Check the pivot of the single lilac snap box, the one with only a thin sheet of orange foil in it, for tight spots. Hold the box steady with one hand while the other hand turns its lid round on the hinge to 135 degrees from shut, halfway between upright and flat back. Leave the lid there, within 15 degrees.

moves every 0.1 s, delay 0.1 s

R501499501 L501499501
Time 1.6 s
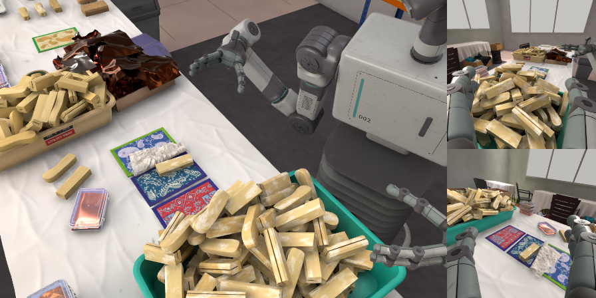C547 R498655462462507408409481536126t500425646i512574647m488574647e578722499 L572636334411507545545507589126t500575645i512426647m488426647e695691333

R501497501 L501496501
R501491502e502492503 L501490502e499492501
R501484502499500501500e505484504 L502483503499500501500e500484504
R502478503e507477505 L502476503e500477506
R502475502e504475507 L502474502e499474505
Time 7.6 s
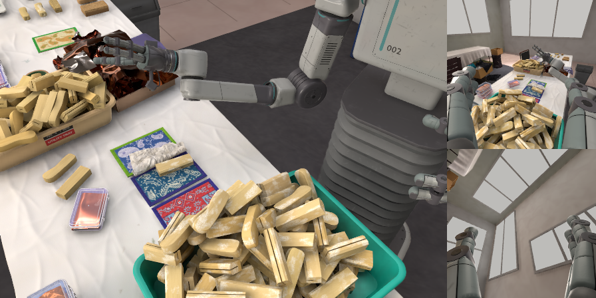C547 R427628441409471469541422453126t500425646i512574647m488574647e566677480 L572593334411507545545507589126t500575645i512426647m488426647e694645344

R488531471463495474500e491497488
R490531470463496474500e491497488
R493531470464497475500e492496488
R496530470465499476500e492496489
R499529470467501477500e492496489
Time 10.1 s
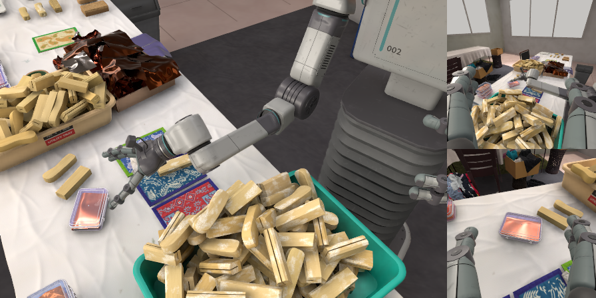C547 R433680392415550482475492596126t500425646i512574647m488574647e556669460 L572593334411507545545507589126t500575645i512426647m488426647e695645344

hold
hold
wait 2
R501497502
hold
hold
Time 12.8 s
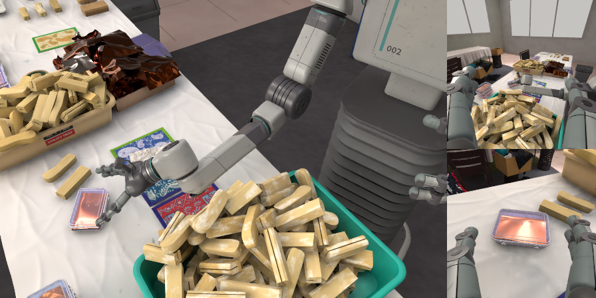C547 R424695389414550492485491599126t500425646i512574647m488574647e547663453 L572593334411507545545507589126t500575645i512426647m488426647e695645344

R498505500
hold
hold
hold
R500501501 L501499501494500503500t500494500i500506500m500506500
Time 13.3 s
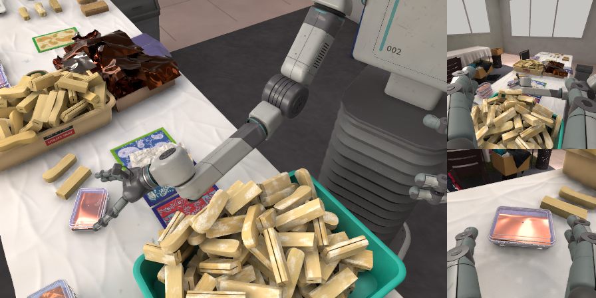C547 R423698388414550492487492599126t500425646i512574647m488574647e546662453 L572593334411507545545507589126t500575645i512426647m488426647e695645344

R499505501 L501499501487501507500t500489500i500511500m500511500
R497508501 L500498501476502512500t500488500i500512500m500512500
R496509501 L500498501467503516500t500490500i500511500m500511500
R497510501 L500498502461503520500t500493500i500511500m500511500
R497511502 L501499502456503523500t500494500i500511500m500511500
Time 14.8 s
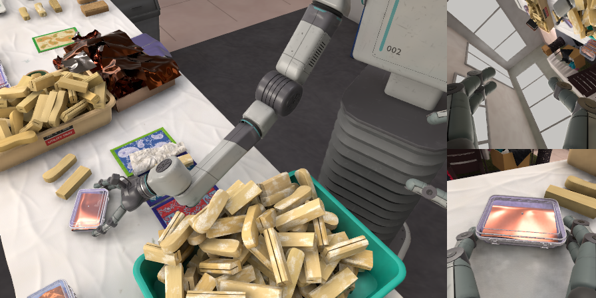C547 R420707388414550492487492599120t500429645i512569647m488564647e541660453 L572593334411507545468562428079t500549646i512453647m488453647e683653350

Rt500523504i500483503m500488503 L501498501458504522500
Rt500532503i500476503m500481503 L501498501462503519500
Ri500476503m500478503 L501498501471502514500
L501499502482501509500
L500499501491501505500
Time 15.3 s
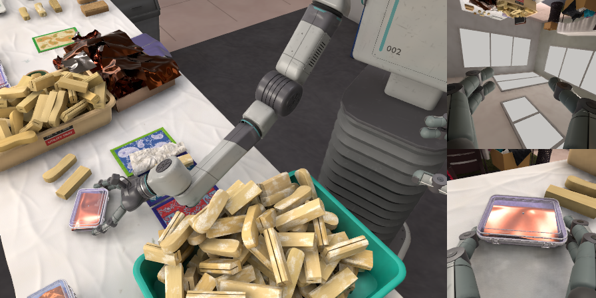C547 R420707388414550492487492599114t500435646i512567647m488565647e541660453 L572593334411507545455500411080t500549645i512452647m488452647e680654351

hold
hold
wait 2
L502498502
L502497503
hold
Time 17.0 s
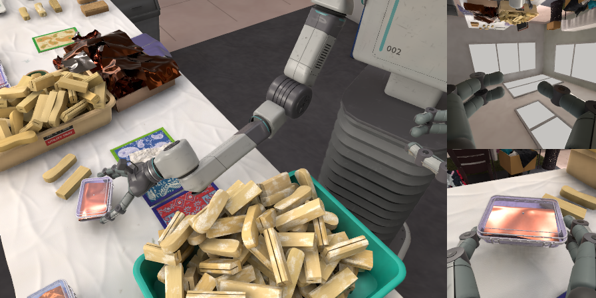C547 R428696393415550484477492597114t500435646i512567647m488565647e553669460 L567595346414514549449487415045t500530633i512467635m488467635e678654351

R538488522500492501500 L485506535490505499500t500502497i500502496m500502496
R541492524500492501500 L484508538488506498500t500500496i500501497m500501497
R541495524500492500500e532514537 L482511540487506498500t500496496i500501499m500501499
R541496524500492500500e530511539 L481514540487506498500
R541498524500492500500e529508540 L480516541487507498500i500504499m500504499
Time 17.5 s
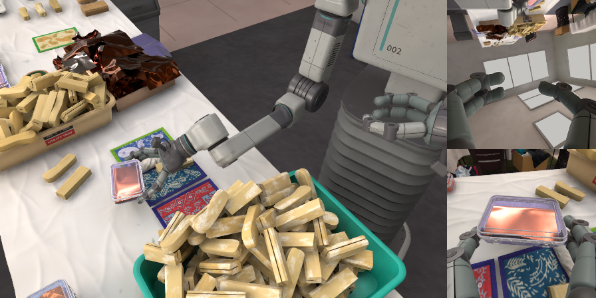C547 R449693405418550472463492593114t500435646i512567647m488565647e570677479 L558601365420528553440472425042t500530630i512471631m488471631e672652350

R542499524500492500500e529505542 L480518542486507498500i500501500m500501500
R541498524500492500500e528501542 L480520541486507498500t500499500
R542498524500492500500e529497544 L480522541486507498500
R542498524500492500500 L480524539486507498500
R543499524500491500500 L480526538486507498500
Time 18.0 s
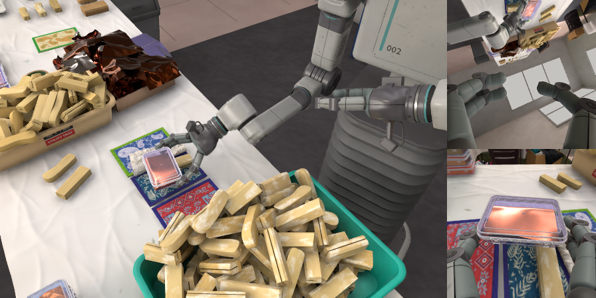C547 R471692417423550460450492586114t500435646i512567647m488565647e586677502 L547613386429544554430457443040t500529630i512472631m488472631e662650351

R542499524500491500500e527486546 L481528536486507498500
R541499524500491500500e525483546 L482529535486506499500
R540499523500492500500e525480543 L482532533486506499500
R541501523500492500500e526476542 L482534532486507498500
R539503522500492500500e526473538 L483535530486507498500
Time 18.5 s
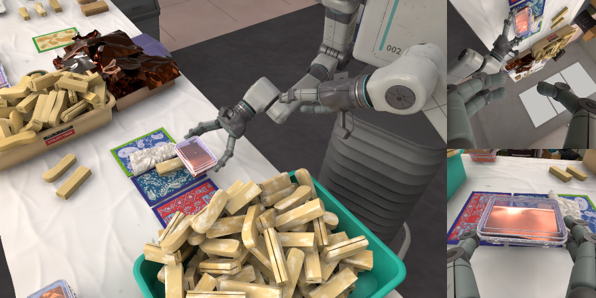C547 R493693429431550449437492577114t500435646i512567647m488565647e600667526 L537630404437560550423448464040t500529630i512472631m488472631e651648353

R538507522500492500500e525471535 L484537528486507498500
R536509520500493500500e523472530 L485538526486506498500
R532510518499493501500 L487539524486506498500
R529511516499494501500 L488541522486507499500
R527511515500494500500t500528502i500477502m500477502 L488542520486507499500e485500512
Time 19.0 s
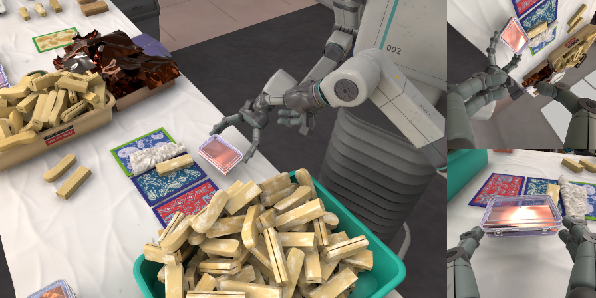C547 R510698439437550440428492569080t500453649i512551649m488549649e613653540 L529652417445573540418445488040t500529630i512472631m488472631e641647358

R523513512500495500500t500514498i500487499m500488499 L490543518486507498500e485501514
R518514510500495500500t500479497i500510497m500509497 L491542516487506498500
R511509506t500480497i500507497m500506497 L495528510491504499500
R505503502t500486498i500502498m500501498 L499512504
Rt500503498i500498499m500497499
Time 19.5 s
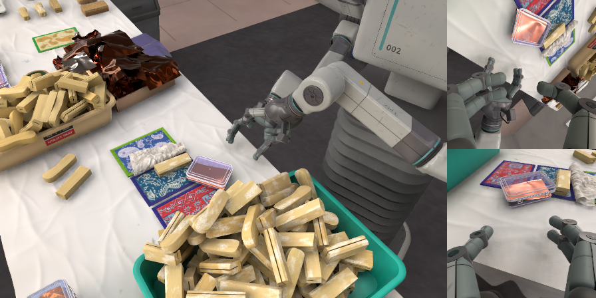C547 R518704443442550436423492564086t500445646i512548647m488547647e616647544 L524669424450581530416446506040t500529630i512472631m488472631e636647363

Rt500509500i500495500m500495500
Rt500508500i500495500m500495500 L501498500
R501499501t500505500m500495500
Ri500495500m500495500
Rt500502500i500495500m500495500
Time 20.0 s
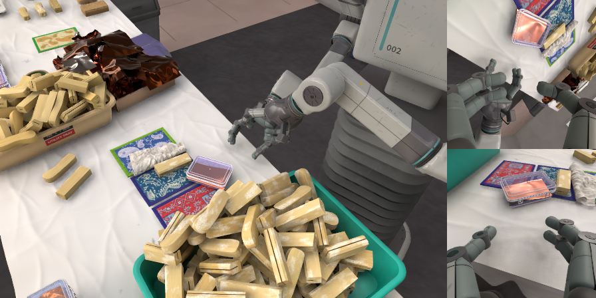C547 R518704443442550436423492564070t500454646i512542647m488540647e616647544 L524669423450581530416446506040t500529630i512472631m488472631e636647363

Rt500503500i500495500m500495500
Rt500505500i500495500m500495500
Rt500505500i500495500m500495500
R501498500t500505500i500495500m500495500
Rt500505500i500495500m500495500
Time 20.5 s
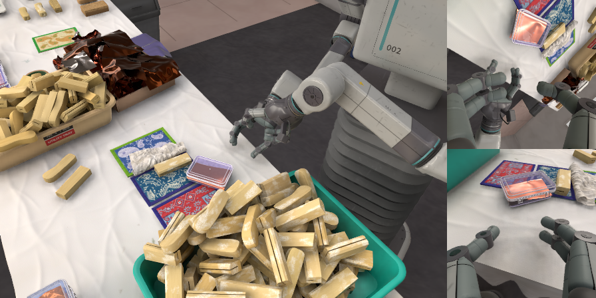C547 R518704443442550436423492564057t500460646i512535647m488533647e616647544 L524669423450581530416446506040t500529630i512472631m488472631e636647363

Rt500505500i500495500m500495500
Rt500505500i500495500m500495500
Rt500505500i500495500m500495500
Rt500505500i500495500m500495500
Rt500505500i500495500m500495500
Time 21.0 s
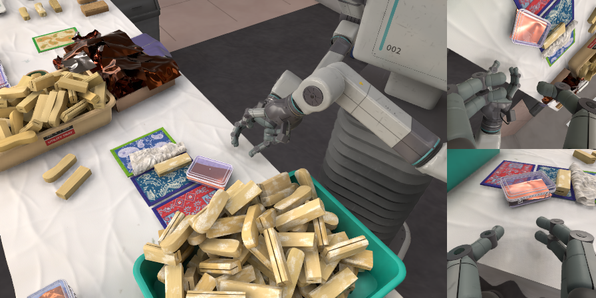C547 R518704443442550436423492564043t500467646i512528647m488526647e616647544 L524669423450581530416446506040t500529630i512472631m488472631e636647363

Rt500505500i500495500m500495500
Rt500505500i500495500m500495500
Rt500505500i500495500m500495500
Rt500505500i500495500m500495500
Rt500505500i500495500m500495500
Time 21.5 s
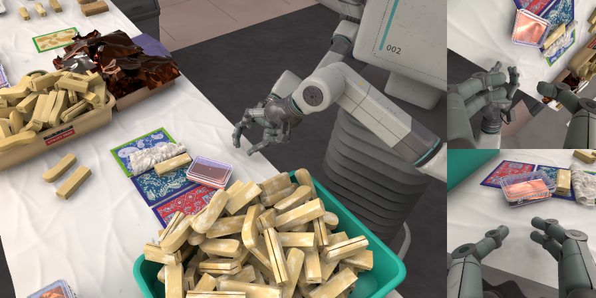C547 R518704443442550436423492564029t500474646i512521647m488519647e616647544 L524669423450581530416446506040t500529630i512472631m488472631e636647363

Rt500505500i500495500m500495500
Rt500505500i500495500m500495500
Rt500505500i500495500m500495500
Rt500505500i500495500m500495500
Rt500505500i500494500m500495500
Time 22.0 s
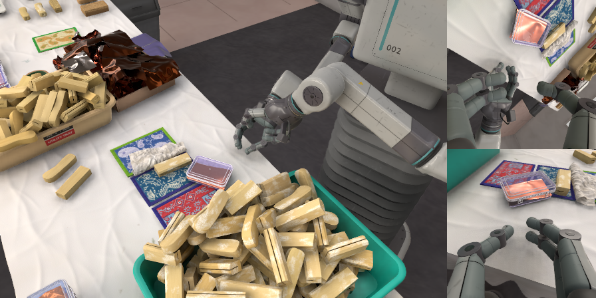C547 R518704443442550436423492564015t500481646i512514647m488512647e616647544 L524669423450581530416446506040t500529630i512472631m488472631e636647363

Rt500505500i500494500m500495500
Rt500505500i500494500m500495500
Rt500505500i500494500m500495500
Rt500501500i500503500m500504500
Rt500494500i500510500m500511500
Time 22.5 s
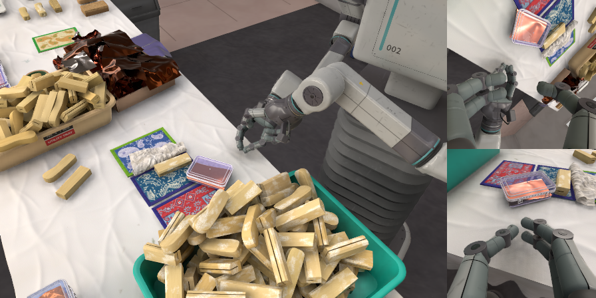C547 R518704443442550436423492564002t500488646i512507647m488506647e616647544 L524669423450581530416446506040t500529630i512472631m488472631e636647363

Rt500487500i500510499m500517500
Rt500483500i500513500m500519500
Rt500482500i500516500
Rt500483500i500522500m500516500
Rt500481500i500518501m500518500
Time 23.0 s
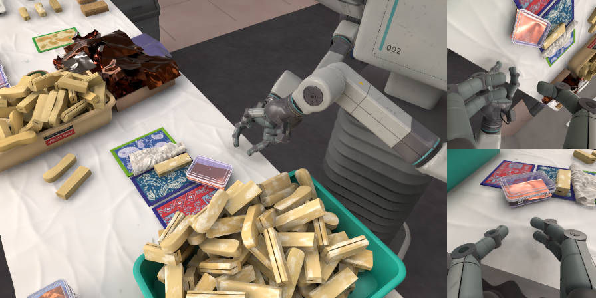C547 R518704443442550436423492564044t500467646i512527647m488529647e616647544 L524669423450581530416446506040t500529630i512472631m488472631e636647363

Rt500481500i500524500m500521500
Rt500481500i500523500m500523500
Rt500483499i500524499m500520499
R500496499501499500500t500481499i500521499m500517499
R499490498502498499500t500480499i500515500m500518500
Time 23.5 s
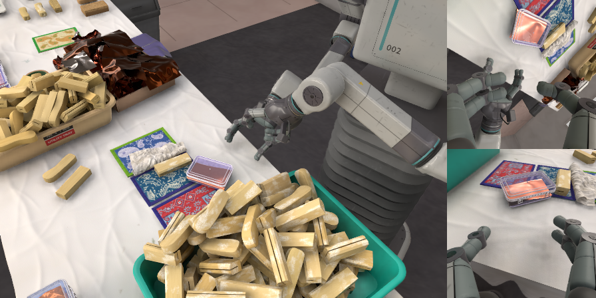C547 R518703443442550436423492563103t500439646i512561647m488559647e616647545 L524669423450581530416446506040t500529630i512472631m488472631e636647363

R495484495504497497500t500489501m500512501
R489479490507495494500t500495501i500505500
R483477484509493493500t500498500i500505499m500504499
R478480480510493493500m500503499
R475485478510492493500t500498499e409501504
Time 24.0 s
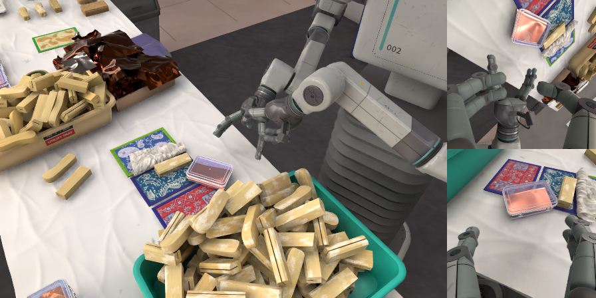C547 R511695437453563438417492555126t500426646i512573647m488573647e586647555 L524669424450581530416446506040t500529630i512472631m488472631e636647363

R473490476510492492500e408497495 L502499500
R473495475510492492500i500501500e413493486
R474499474510492492500
R477504475510493493500
R480506477509493493500
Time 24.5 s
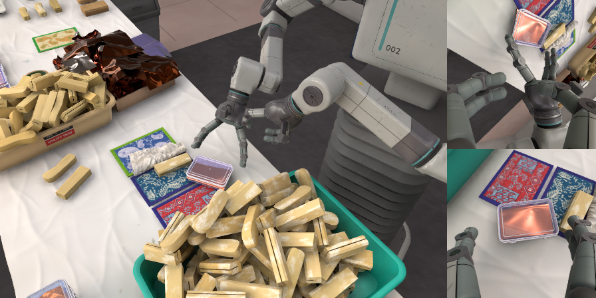C547 R497694424472579446409496541126t500425645i512574646m488574647e543645546 L524669423450581530416446506040t500529630i512472631m488472631e636647363

R486507482507494494500
R491505487505496496500
R496503493503498498500
R500501498
hold
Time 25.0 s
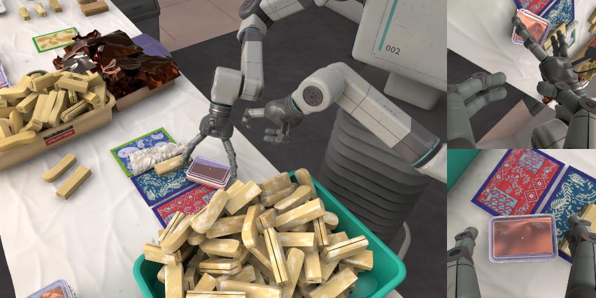C547 R492697418480585451406499535126t500425645i512574646m488574647e531643538 L524669424450581530416446506040t500529630i512472631m488472631e636647363

hold
hold
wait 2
R502498499
hold
R502498499
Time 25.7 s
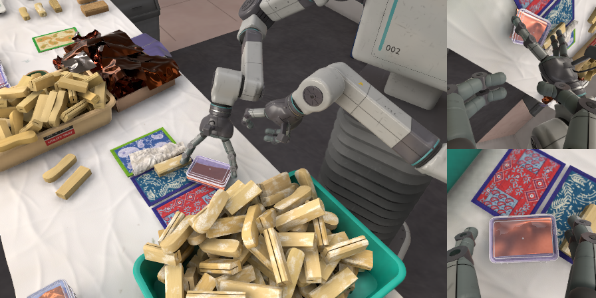C547 R492697418480585451406499535126t500425645i512574646m488574647e531644538 L524669424450581530416446506040t500529630i512472631m488472631e636647363

hold
hold
R501501500
R501504500
R500507500
R500508500e499500498
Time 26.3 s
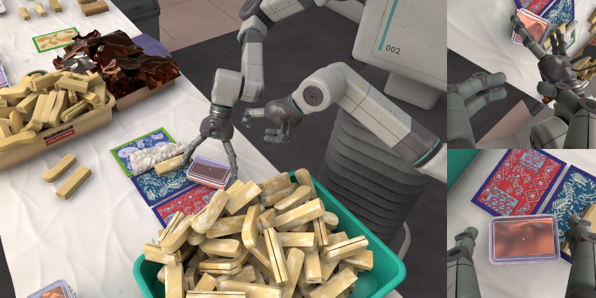C547 R492699417480585451406499535126t500425645i512574646m488574647e532645538 L524669424450581530416446506040t500529630i512472631m488472631e636647363

R500509500
R500507500t500503500i500496500m500497500
R501506500t500506500i500494500m500495500
R501503500m500495500
Rt500505500i500495500m500495500
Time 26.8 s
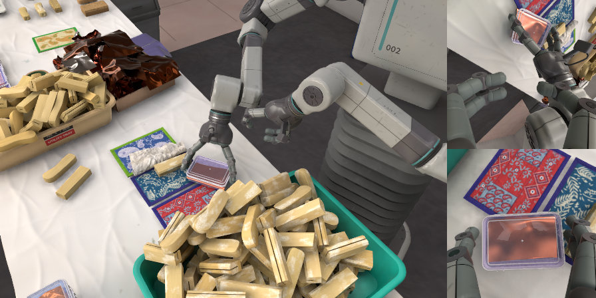C547 R492704417480585451406499535123t500429646i512569647m488570647e532645537 L524669424450581530416446506040t500529630i512472631m488472631e636647363

Rt500504500i500495500m500495500
Ri500495500m500495500
Rt500499500i500499500m500501500
Rt500504502i500497501m500497501
Rt500511503i500493502m500493502
Rt500515504i500489503m500488503
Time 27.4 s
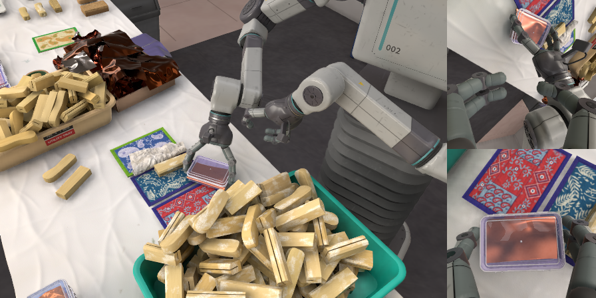C547 R492704417480585451406499535116t500432646i512565646m488566647e532645537 L524669424450581530416446506040t500529630i512472631m488472631e636647363

Rt500514503m500489502
R502496501500501500500t500514502i500488502m500488502
R504494503500502500500
R509493507500505500500
R513493510500507500500
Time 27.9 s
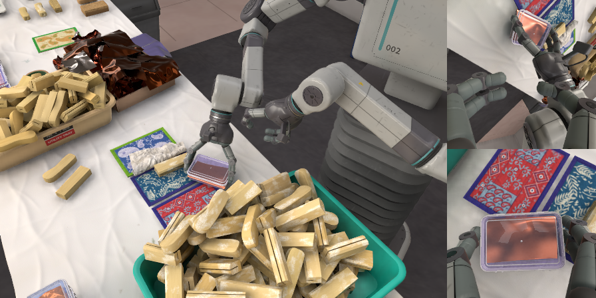C547 R493702419479585452408499539114t500434646i512564647m488564647e534646538 L524669423450581530416446506040t500529630i512472631m488472631e636647363

R516495513500508499500
R518496515501509499500
R520498516501509500500
R520498516501510500500e521505511
R520499517501510499500e522504510
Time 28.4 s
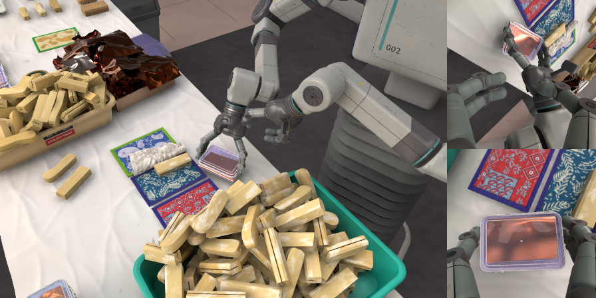C547 R502701427472586456415500553114t500434646i512564647m488564647e544648544 L524669424450581530416446506040t500529630i512472631m488472631e636647363

R519500516501510499500e523505509
R519501515500509500500e523504508
R517503514500508500500
R514503511501507500500
R511504508501506500500
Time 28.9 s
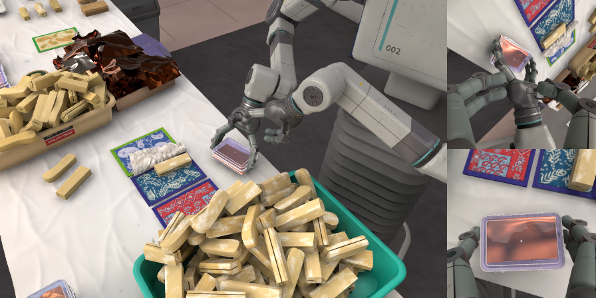C547 R510703434467586462425500566114t500434646i512564647m488564647e556650548 L524669424450581530416446506040t500529630i512472631m488472631e636647363

R508504505500504500500
R505502503500502500500
R502500501
hold
R501499500
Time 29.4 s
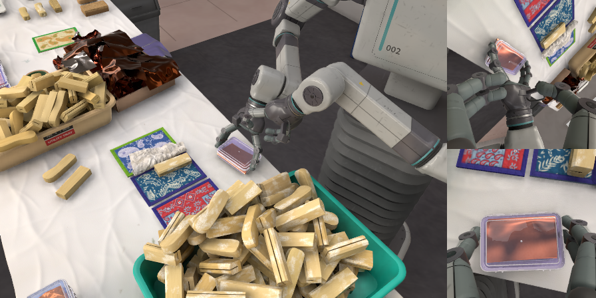C547 R512704436465586464427500569115t500433646i512565647m488565647e559651548 L524669424450581530416446506040t500529630i512472631m488472631e636647363

hold
Rt500511502i500492501m500492501
Rt500504501i500497501m500497501
Rt500499500i500501500m500501500
Rt500499500i500501500m500501500
Rt500498500i500501500m500501500
Rt500498500i500502500m500502500
Rt500496500i500506500m500506500
Rt500494500i500507500m500506500
Rm500505500
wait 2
